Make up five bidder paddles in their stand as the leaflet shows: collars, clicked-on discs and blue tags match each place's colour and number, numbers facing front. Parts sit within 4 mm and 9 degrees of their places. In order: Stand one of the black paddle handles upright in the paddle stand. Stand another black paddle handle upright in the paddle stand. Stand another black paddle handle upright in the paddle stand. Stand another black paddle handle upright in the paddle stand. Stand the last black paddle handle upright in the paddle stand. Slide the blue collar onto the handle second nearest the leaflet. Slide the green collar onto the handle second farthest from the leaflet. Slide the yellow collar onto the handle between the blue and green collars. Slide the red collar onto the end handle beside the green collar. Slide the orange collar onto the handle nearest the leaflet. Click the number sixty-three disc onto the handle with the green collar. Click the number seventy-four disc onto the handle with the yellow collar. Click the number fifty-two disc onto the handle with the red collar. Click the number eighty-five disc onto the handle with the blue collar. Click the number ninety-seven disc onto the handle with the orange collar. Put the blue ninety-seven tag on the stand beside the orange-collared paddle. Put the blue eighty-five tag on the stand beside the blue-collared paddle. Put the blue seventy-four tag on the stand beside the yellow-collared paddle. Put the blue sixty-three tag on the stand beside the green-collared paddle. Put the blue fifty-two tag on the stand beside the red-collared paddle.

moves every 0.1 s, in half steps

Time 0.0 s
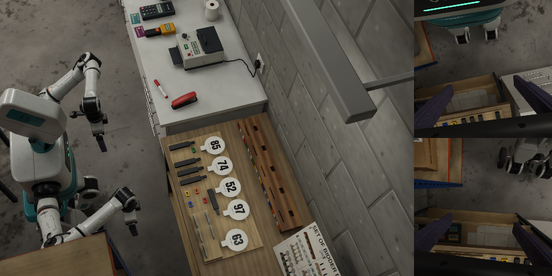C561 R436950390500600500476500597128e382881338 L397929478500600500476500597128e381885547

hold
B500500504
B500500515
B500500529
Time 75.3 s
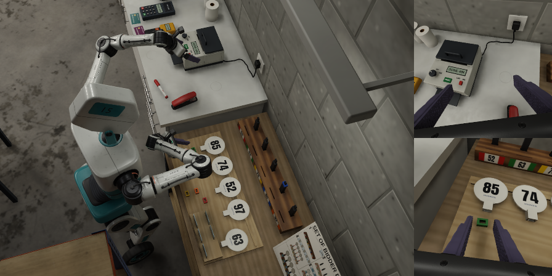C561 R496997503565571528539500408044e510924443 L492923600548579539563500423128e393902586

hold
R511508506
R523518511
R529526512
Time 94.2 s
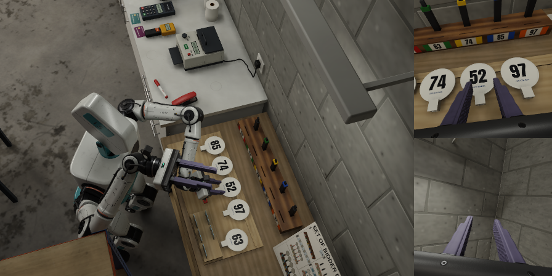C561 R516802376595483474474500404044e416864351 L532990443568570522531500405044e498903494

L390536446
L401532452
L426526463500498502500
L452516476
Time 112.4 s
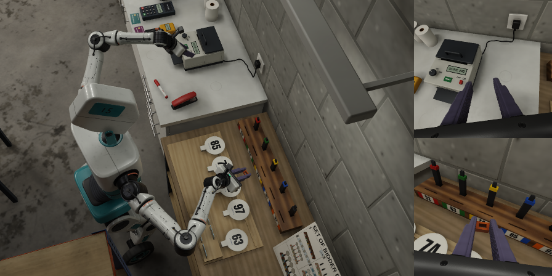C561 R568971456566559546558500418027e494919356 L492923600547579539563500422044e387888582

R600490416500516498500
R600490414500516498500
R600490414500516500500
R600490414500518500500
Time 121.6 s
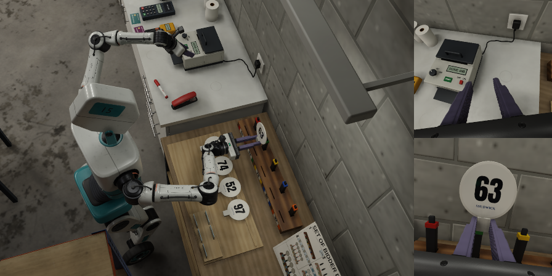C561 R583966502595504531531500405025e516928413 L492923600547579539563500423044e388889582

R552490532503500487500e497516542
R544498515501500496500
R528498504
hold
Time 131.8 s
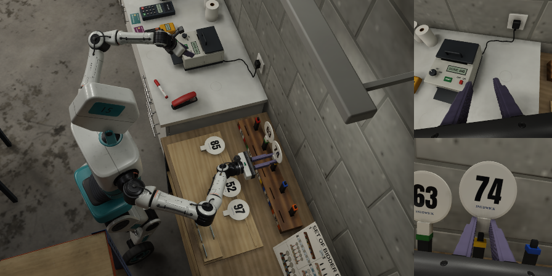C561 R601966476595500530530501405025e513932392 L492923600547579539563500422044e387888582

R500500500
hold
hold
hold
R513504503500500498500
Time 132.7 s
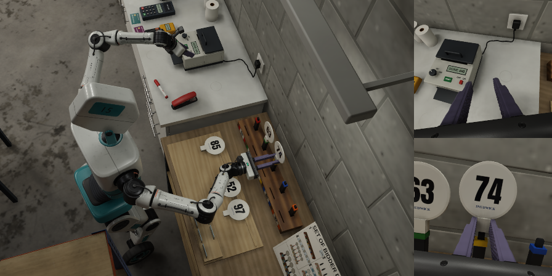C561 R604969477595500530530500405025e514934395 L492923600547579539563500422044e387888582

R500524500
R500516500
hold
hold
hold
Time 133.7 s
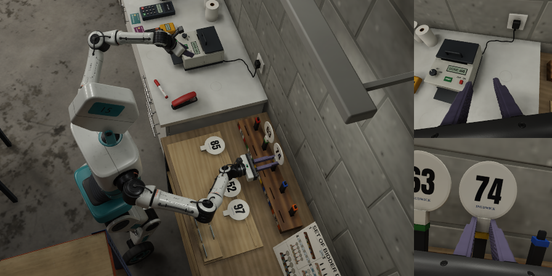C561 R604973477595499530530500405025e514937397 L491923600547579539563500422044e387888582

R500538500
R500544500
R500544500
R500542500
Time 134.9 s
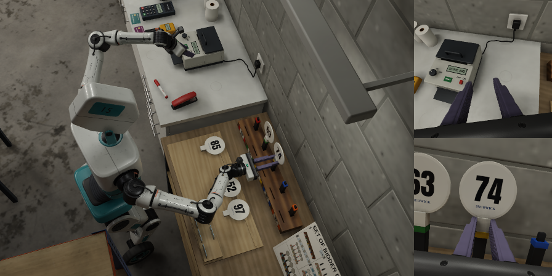C561 R604972477595500530530500405025e514937396 L492923600547579539563500422044e387888582

hold
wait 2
R498498500
Re503490505
hold
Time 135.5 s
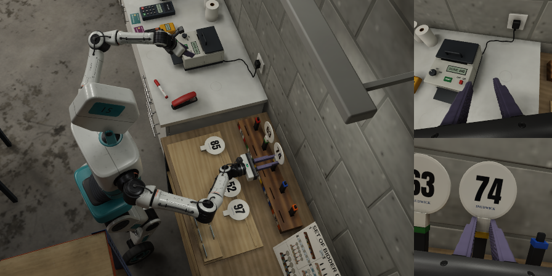C561 R604972477595500530530500405025e514936396 L492923600547579539563500422044e387888582

R500500502
hold
R500504500
R498508500
R498508500500500500517
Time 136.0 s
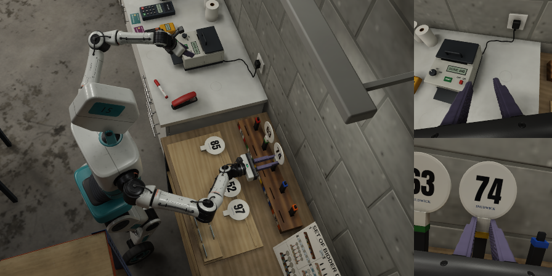C561 R604973477595500530530500405025e514936397 L492923600547579539563500422044e387888582

hold
R500502500
hold
hold
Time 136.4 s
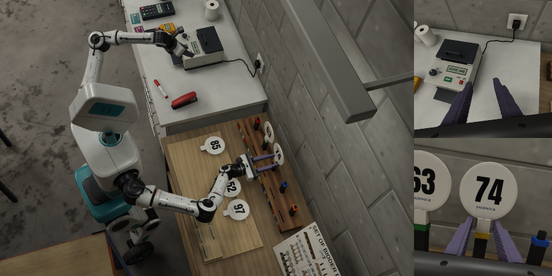C561 R604973477595500530530500405042e514936397 L492923600547579539563500422044e387888582

hold
R489502496
R471500490
R453504484497500507500
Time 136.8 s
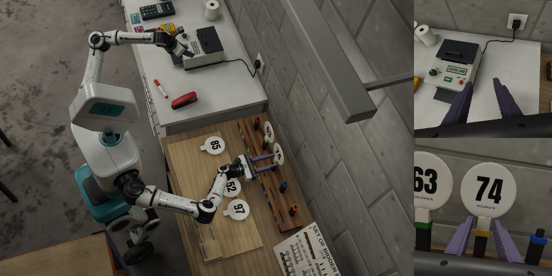C561 R601973476595500530530500405042e514936395 L492923600547579539563500422044e387888582

R442510478494500520500
R437520475489500535500
R434528471484500547500
R428534469481500555500
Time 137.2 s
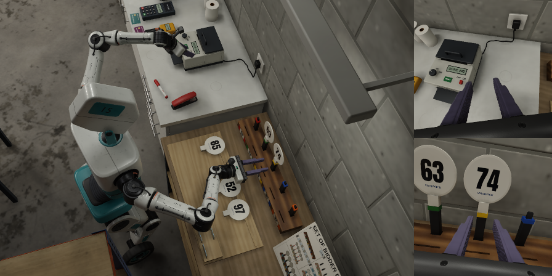C561 R589977472593520530530500405042e511930384 L492923600547579539563500422044e387888582

R419538467482500559500
R410540464480500560500
R405540459480500560500e486460472 Le500498500
R401540458480500560500e487464476
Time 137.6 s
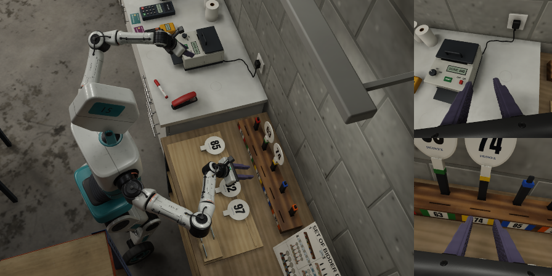C561 R569986463573565523530500405042e508921376 L492923600547579539563500422044e387888582

R398538457480500560500e490474484
R398536457481500562500e494484493
R401532460481500562500e500484502
R410530463480500560500e505490511
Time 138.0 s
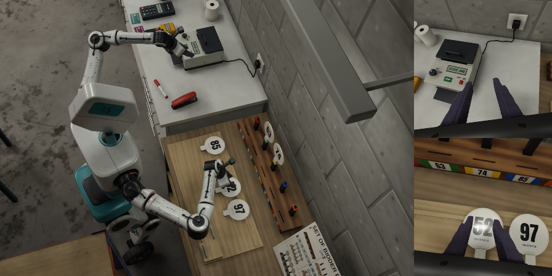C561 R547994454538592512531500405042e506917374 L492923600547579539563500422044e387888582

R421524468481500555500
R440516476486500548500
R458508485490500537500
R476504491493500522500
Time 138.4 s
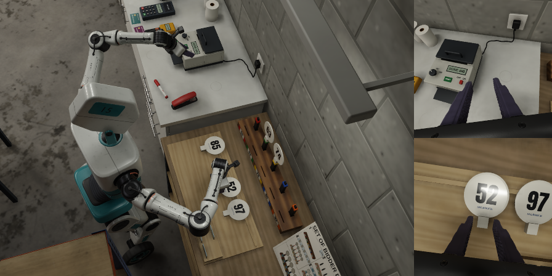C561 R533997448504600502531500405042e508916377 L492923600547579539563500422044e387888582

hold
R498500498
hold
hold
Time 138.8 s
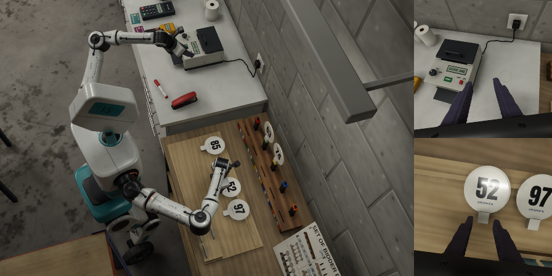C561 R532998448500600500531500405042e508916377 L492923600547579539563500422044e387888582

hold
hold
R502502500
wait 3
R500514502
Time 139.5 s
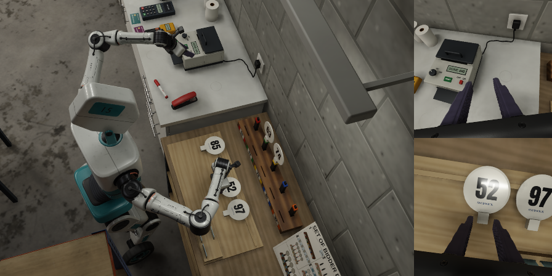C561 R532998448500600500531500405042e508917377 L492923600547579539563500422044e387888582

R500528502
R502536500
R500536500
R500532498
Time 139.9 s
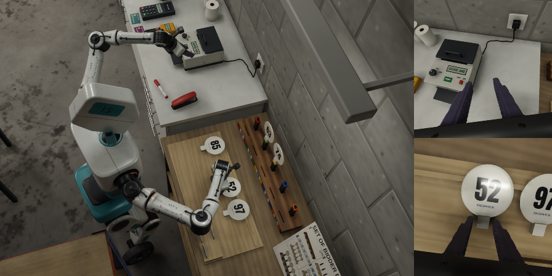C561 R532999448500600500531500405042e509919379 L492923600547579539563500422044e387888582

R500524500500500500460
R500514500500500500460
R500504500500500500460
R500500500500500500464
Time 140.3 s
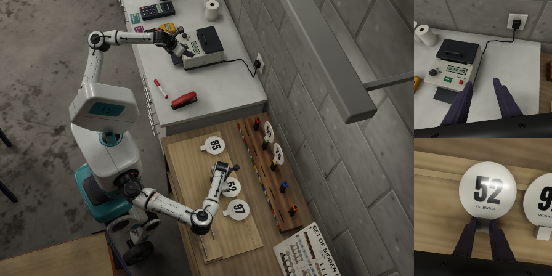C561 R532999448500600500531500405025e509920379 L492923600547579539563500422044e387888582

hold
hold
R500496502
R503480505502500498500
R507462513502500491500e497480495
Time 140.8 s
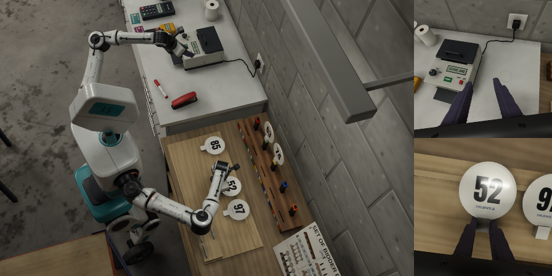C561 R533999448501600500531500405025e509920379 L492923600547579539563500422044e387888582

R520460536509500474500e499476504
R537464566513500458500e505484515
R549462592517500449500e514488538
R554458607519500445500e521490557
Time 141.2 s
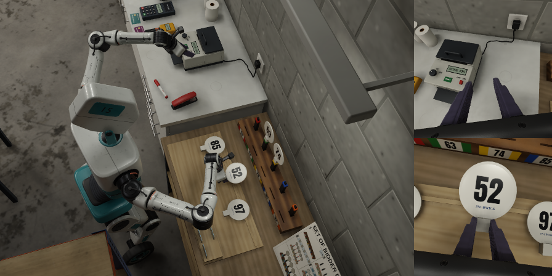C561 R541997464533594510531500405025e511916383 L492923600547579539563500422044e387888582

R554456613519500445500e523496575
R554452617517500449500
R554452617518500451500
R554452615518500451500
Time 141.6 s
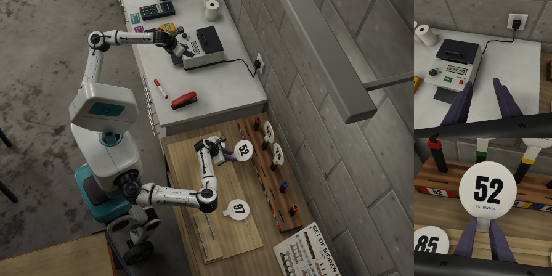C561 R553987489565573521530500405025e515915401 L492923600547579539563500423044e387888582

R554450615515500449500
R554448615515500449500
R552448614517500447500
R551448610519500445500e482526606
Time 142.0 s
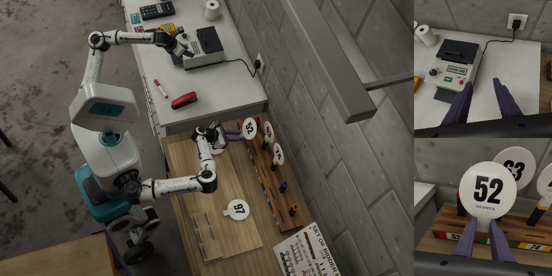C561 R565975514587541527530500405025e515920424 L492923600547579539563500423044e387888582

R545450603518500443500
R543452591516500443500
R546464570513498456500
R552478550510498471500
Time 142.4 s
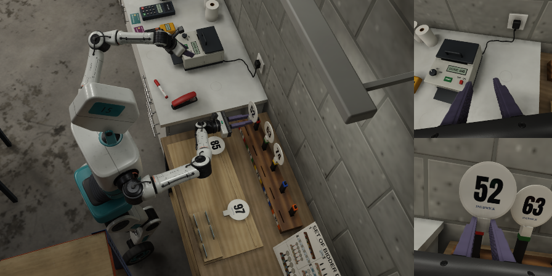C561 R575966533595505530530500405025e509928444 L492923600547579539563500423044e387888582

R552490530505500485500
R542498515
R525500503
R510500498
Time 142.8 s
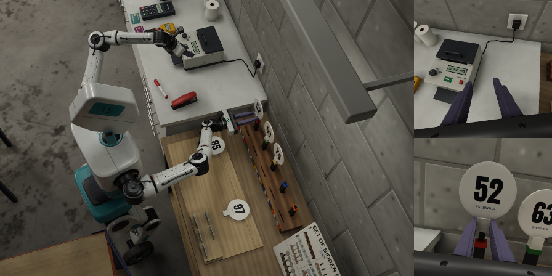C561 R581966536595500530530500405025e506932449 L492923600547579539563500422044e387888582

hold
hold
R515504501
R523508503
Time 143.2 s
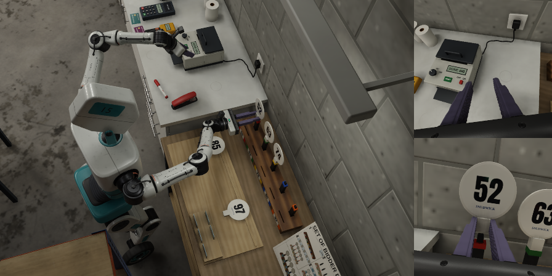C561 R584966536595500530530500405025e506932449 L492923600547579539563500422044e387888582

R515516505
R506522501
R502526500
R500524500
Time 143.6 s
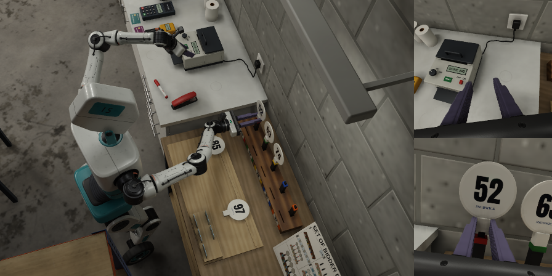C561 R585970536595500530530500405025e504936451 L492923600547579539563500422044e387888582

R498516500
hold
hold
R502508500
R502518500
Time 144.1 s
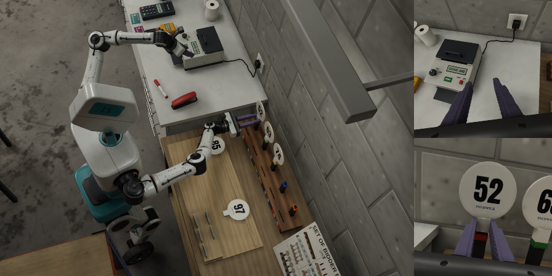C561 R585973536595500530530500405025e503938452 L492923600547579539563500422044e387888582

R500524500
R500530500
R500538500
R500544500
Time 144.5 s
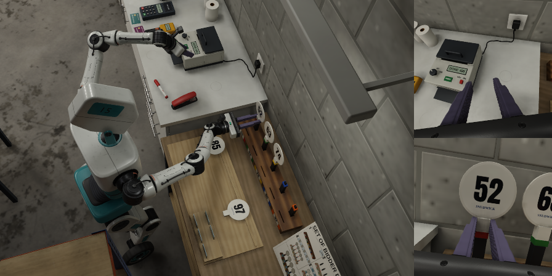C561 R585973536595498530530500405025e502941453 L491923600548579539563500422044e387888582

R500544500
R500542500
R500530500
R500516500
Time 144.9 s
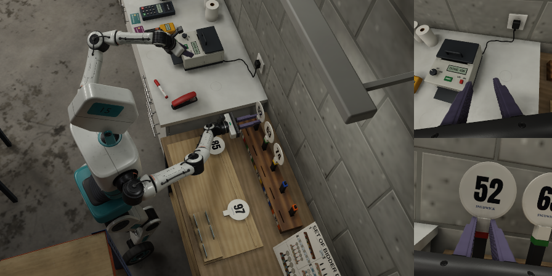C561 R585973536595497530530500405025e502941453 L491923600548579539563500422044e387888582

R500502500e509480494
R500492500e507476496
R500490500
R500492500
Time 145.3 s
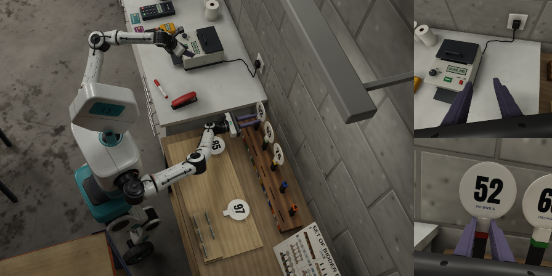C561 R585972536595500530530500405025e503937452 L492923600547579539563500422044e387888582

hold
hold
hold
R500504500
